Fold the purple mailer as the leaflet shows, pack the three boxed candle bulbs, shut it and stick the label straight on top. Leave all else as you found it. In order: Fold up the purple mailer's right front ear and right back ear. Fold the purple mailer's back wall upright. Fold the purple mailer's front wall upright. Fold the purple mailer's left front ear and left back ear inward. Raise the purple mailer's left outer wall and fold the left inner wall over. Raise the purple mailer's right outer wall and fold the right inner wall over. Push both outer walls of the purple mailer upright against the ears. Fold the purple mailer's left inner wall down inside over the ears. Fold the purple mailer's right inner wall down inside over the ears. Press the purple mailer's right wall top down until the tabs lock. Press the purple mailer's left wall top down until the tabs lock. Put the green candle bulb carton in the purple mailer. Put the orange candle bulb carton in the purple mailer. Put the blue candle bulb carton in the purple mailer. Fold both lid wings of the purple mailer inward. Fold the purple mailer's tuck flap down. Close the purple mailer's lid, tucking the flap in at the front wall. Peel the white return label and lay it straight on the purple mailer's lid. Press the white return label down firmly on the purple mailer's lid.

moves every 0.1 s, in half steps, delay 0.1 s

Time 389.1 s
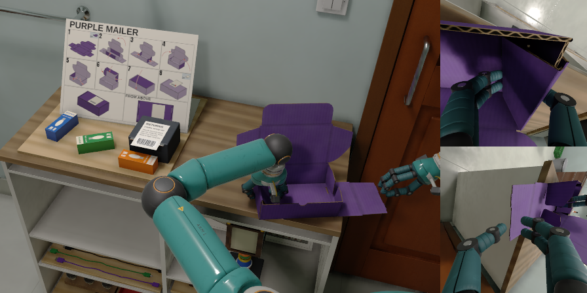C541 R625742493425566503435426484023t500479646i512520646m488520646e690706420 L539741487498595531401501489038t500529645i512475645m488473647e477686428

R458518493499500504500
R457496497
R465478499
R477464500
R487452501
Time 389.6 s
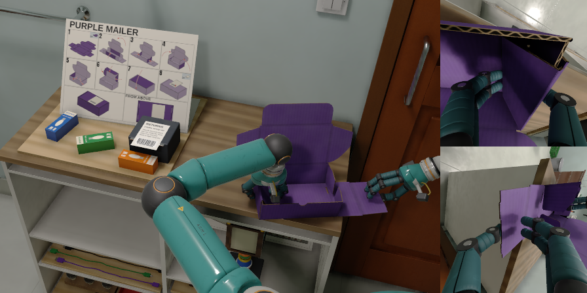C541 R615743491423564503436424484023t500479646i512520646m488520646e689710421 L539741487498595531401501489038t500529645i512475645m488473647e477686428

R492446500e503468503
R489446501
R482448505
R473450509501500498500
R468450512
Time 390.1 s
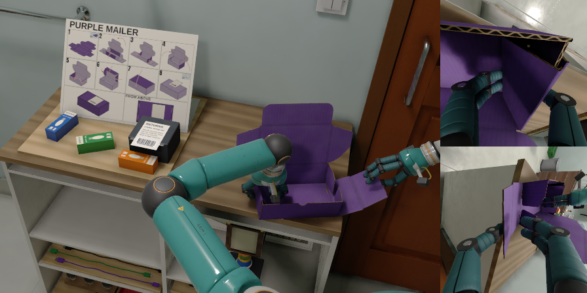C541 R611729492423564503436424484024t500479646i512520646m488520646e688703423 L539741487498595531401501489038t500529645i512475645m488473647e477686428

R466454511501500498500t500500499
R460458510501500498500
R456462511
R452468508501500498500t500501500
R449472505499500498500
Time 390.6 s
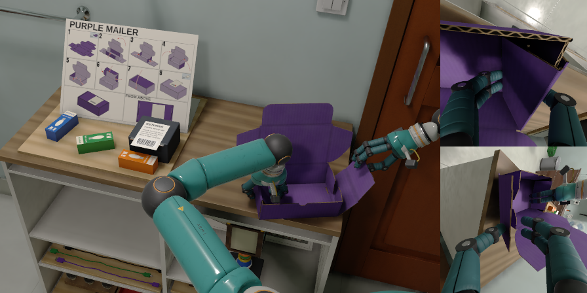C541 R601717494425566503435426484024t500478645i512520646m488520646e681697428 L539741487498595531401501489038t500529645i512475645m488473647e477686428

R446478502499502498500e468478520
R444482499501502498500e473478515
R441488496501500498500t500501500
R439494496501500496500
R437506497
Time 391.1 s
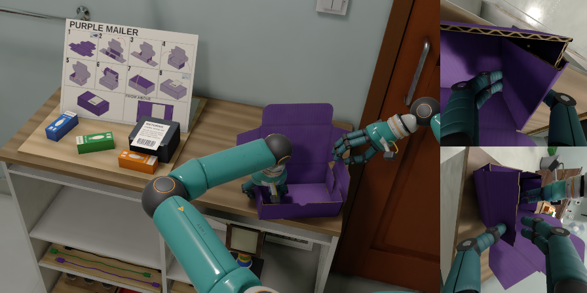C541 R586712494426567503433427485024t500479645i512520646m488520646e672693433 L539741487498595531401501489038t500529645i512475645m488473647e477686428

R437518497501500496500
R445536497
R453546497501502496500
R468554497501502496500
R478552498499500496500
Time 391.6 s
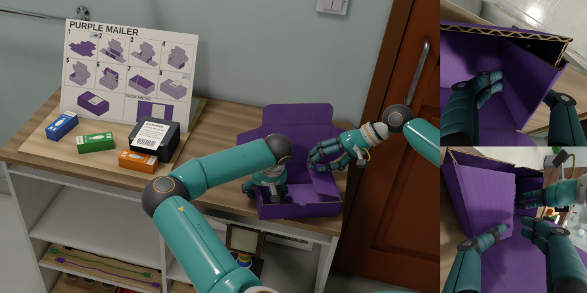C541 R572719493429570504430430484023t500480645i512520646m488520646e663695436 L539741487498595531401501489038t500529645i512475645m488473647e477686428

R492536500t500499500
Rt500497501
Rt500495501
Rt500494502
R503502503t500490502i500503500m500503500
R523474506499502502500t500489502e515480498
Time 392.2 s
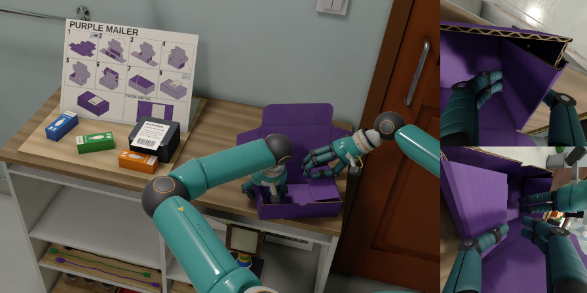C541 R570724493430571504429431484019t500483644i512520646m488520646e661697437 L539741487498595531401501489038t500529645i512475645m488473647e477686428

R547440511501502504500t500488502m500503500
R573430514500500506500t500491501
R588448512t500495501
R601474511498500506500t500498500
R606496508500498508500t500503500e559506473
